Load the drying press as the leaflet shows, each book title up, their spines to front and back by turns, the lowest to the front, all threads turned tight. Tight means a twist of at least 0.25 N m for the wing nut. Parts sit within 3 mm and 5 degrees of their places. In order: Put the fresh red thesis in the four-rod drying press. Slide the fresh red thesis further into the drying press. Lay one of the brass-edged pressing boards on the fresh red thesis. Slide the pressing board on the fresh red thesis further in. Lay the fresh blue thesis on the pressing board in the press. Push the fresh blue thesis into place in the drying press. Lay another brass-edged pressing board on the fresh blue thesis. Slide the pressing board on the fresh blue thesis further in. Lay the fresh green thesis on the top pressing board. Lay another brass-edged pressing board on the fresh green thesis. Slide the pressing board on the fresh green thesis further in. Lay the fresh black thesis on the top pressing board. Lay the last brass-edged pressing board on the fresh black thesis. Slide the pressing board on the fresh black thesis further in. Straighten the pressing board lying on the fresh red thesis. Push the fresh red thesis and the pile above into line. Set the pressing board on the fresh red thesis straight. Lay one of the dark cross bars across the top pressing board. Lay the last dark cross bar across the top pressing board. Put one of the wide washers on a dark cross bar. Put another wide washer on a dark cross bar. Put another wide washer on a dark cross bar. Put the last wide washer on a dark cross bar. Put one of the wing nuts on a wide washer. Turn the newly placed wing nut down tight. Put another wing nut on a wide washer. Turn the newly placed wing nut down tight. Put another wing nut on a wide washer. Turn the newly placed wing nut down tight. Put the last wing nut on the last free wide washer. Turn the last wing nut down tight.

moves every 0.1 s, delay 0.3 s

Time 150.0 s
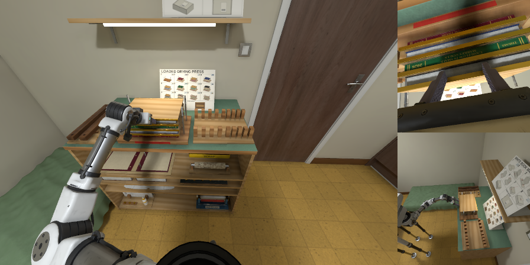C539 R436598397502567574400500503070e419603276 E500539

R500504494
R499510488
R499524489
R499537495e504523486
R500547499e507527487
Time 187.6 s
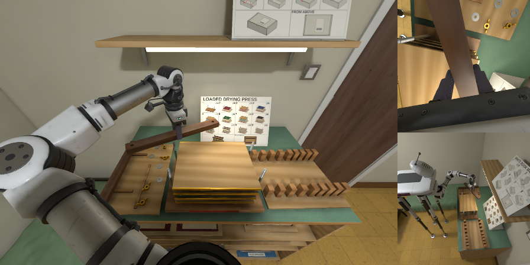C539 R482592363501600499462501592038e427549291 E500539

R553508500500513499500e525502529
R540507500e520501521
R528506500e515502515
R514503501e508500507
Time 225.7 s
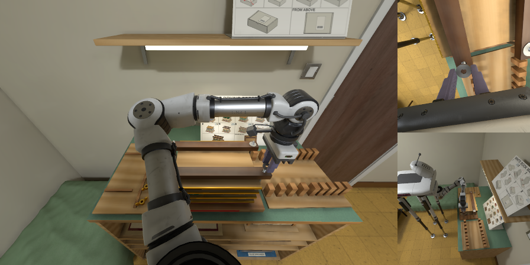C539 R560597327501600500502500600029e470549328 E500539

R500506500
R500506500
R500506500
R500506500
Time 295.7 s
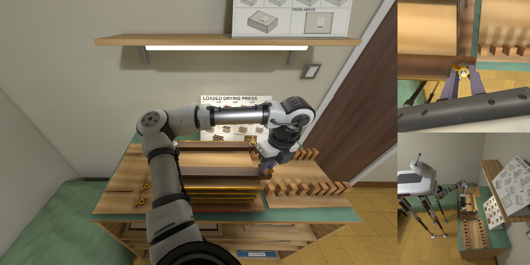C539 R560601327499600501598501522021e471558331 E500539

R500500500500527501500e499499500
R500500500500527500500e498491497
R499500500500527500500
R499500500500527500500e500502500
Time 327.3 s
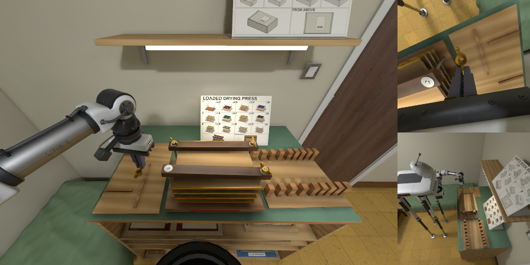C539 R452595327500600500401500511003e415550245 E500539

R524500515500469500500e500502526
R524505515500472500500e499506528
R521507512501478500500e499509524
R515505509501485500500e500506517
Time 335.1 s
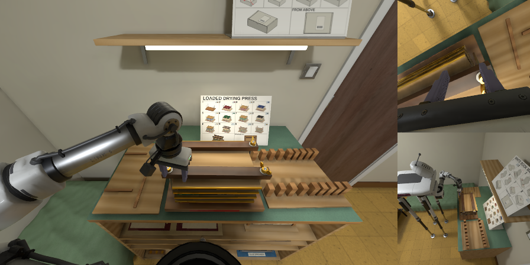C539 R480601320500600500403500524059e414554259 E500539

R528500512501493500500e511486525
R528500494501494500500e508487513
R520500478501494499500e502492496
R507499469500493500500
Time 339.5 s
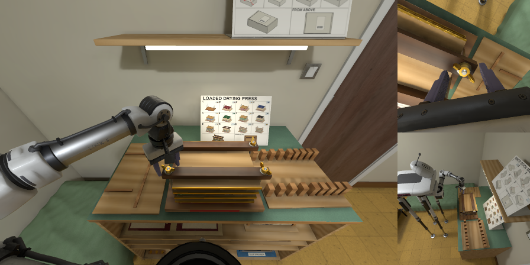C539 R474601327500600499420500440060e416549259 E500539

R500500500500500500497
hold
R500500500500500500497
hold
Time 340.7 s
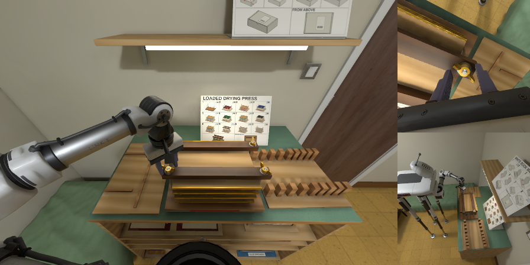C539 R474601327500600499420500440045e416549259 E500539

R500500500500500500497
hold
R500500500500500500497
hold
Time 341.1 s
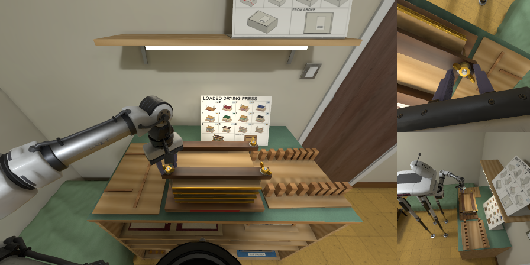C539 R474601327500600499420500440039e416549259 E500539

R500500500500500500497
hold
R500500500500500500497
hold
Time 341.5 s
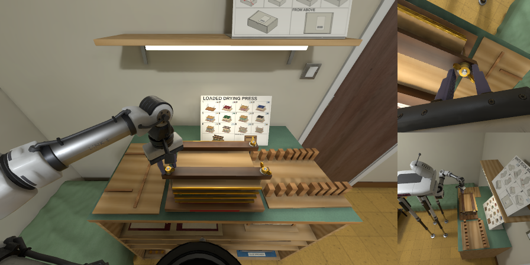C539 R474601327500600499420500440033e416549259 E500539

R500500500500500500497
hold
R500500500500500500497
hold
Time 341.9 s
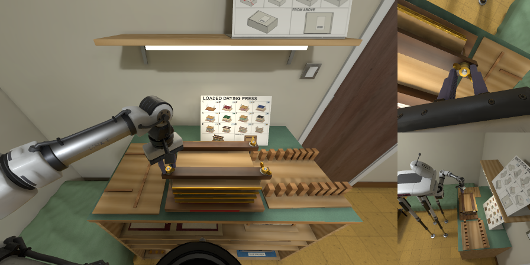C539 R474601327500600499420500440027e416549259 E500539

R501500500500500500497
hold
R501500501500500500497
R501500501500506500500
R501500501500515500497
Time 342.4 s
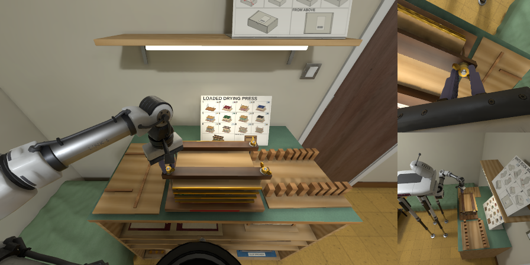C539 R474601327500600499420499439021e416549259 E500539

R501500501500523500500
R501500501500526500500
R501500501500527499500
R501500501500527499500e497512504
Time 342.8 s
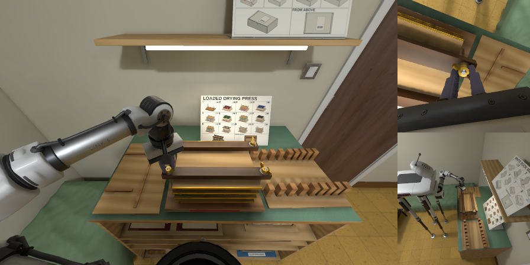C539 R474601327500600499413499450021e416550259 E500539

R501500501500527499500
R501500501501527500497
R501500501501527500500e498512504
R501500501500527500500e500499500
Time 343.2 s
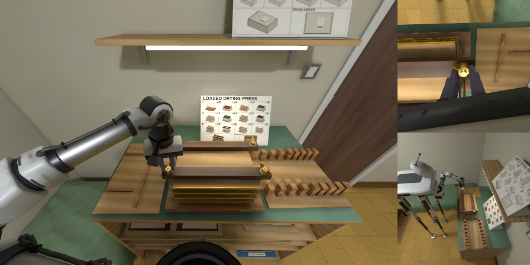C539 R474601327500600499401500485021e415556261 E500539

R501500501500527500500e502492498
R501500501500527500500
R501500500500527500500e499506502
R501500500500527500500e500498499
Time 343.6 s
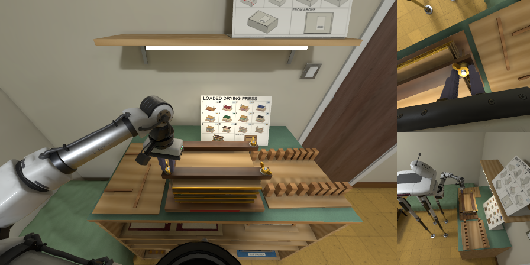C539 R474601327499600499402500521021e414559263 E500539

R501500500500527499500e501493496
R501500501500527500500
R501500501500527500500
R501500501500527500500e498507502
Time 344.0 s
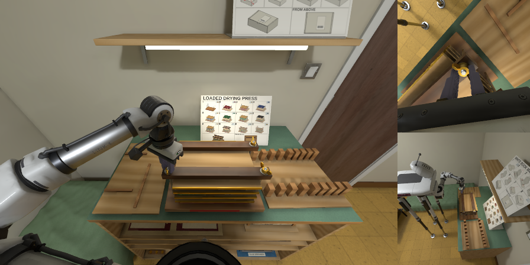C539 R474601327499600500417499555021e414558262 E500539

R501500501500527500500e500495497
R501500501500527500500e501493497
R501500501500527500500
R501500501500527500500e499505502
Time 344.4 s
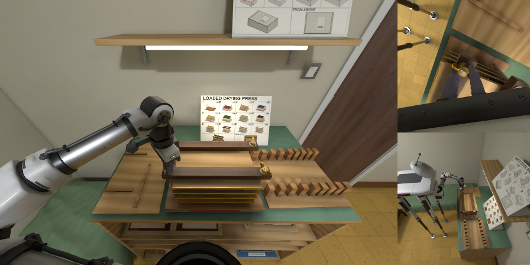C539 R474601327499600500442500581021e414559263 E500539

R501500501500527500500e500496498
R501500501500527500500e501494498
R501500501500527500500
R501500501500527499500
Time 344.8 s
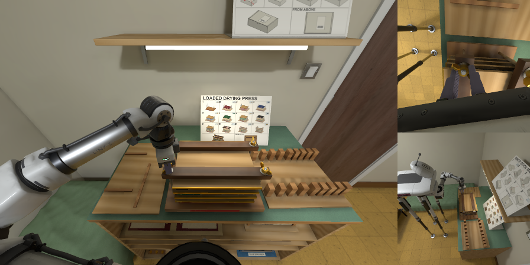C539 R474601327499600500475500597021e414558262 E500539

R501500501500527499500e499505501
R501500501500527500500e501491496
R501500501501528500500
R501500501500528500500e499505502
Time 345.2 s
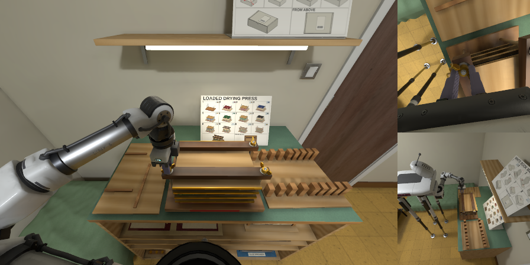C539 R474601327499600500511500599021e414559263 E500539

R501500501500524500500
R501500501500517500500
R501500501501512500500e499503500
R501500501500510500500e500496498
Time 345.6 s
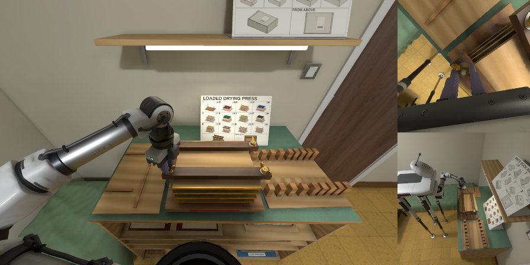C539 R474601327499600500547500589021e414559262 E500539

R501500501500509500500e501492497
R501500501500509499500e501493496
R501500501501510500500
R501500501501510500500e500499499
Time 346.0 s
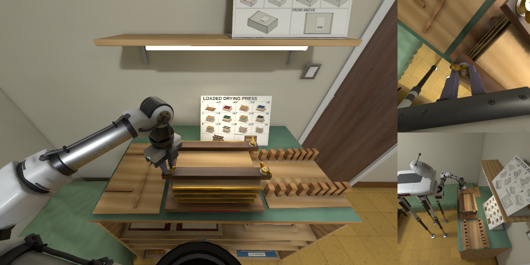C539 R474601327499600500560500580021e414559263 E500539

R501500501500510500500
R501500501500510499500
R501500501500510499500
R501500501500510500500
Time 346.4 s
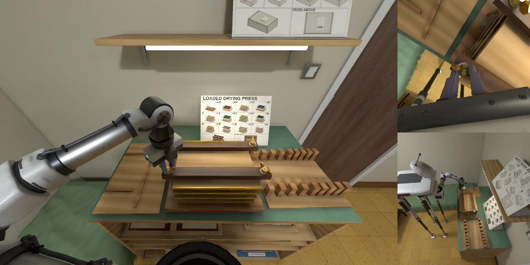C539 R474601327499600500569500572021e414558262 E500539

R501500501500513500500e499504501
R501500501501520500500e501495497
R501500501501525499500e502492496
R501500501500527499500
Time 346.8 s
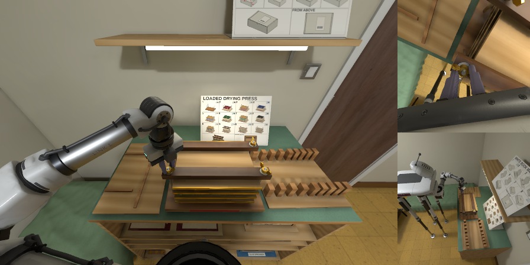C539 R474601327499600500578501563021e414559262 E500539

R501500501500527500500
R501500501500528500500e499507503
R501500501500524499500e500498498
R501500501500517499500e501492496
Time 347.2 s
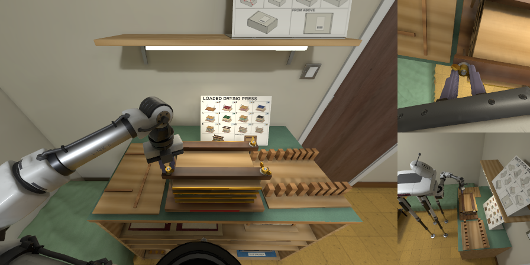C539 R474601327500600500594500535021e414558262 E500539

R501500501500512499500
R501500501500510500500e500499500
R501500501500511500500
R500500500500498500506
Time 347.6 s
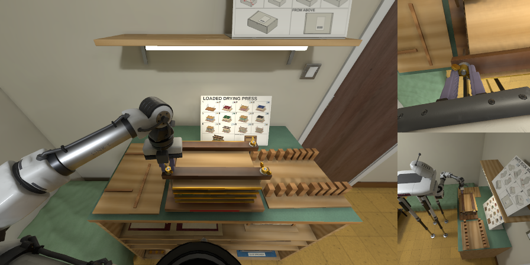C539 R474601327500600500600500508021e414558262 E500539

R500500500500495500506
hold
R500500500500501500506
hold
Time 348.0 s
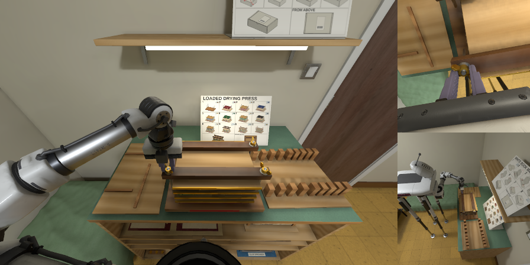C539 R474601327500600500600500507022e414558261 E500539

R500500500500501500523
hold
hold
hold
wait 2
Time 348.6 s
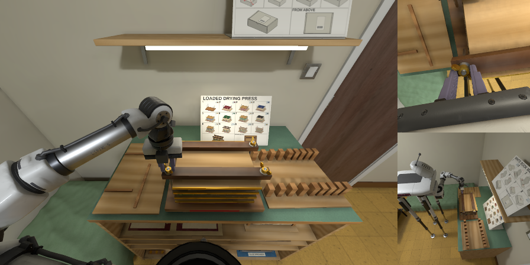C539 R474601327500600500600500507032e414557261 E500539

R500493500
R500481500
R489472499500500500516
R470470497e502484477
R451475495500500500538e501484461
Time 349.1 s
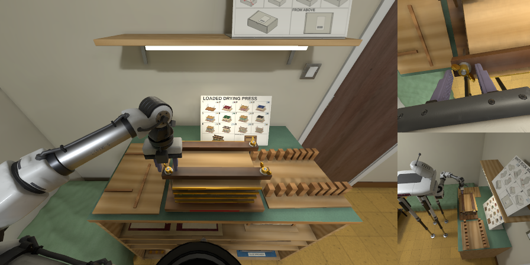C539 R474601327500600500600500506045e414557261 E500539

R438483494e499495458
R434490493500500500540e497509464
R436493493499500500535e501501469
R446494494499500500529e504491474
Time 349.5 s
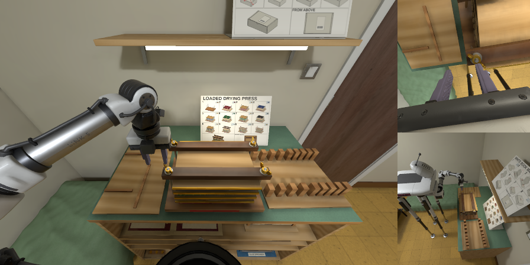C539 R463590326500600500600500506053e415552253 E500539

R460495496500500501500e504491483
R476497498
hold
R497500500
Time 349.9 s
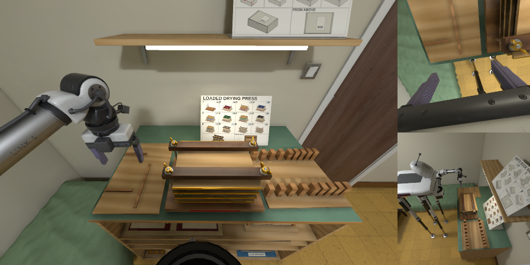C539 R439586324501600500600499506110e415552240 E500539

hold
hold
hold
hold
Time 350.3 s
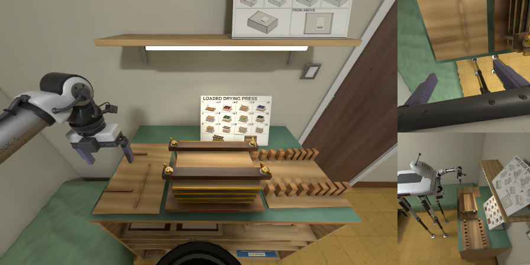C539 R432585323500600500600500506110e415552238 E500539

hold
hold
hold
hold
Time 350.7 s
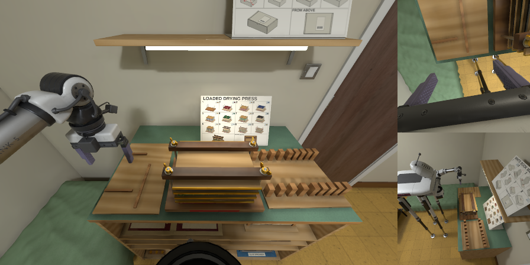C539 R432585323500600500600500506110e415552238 E500539

hold
hold
hold
hold
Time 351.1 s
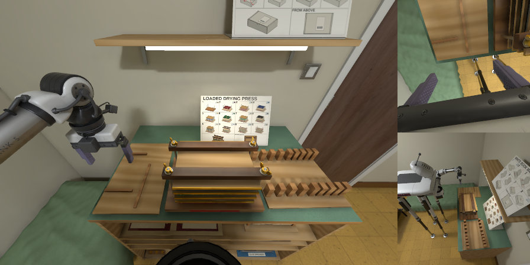C539 R432585323500600500600500506110e415552238 E500539

done
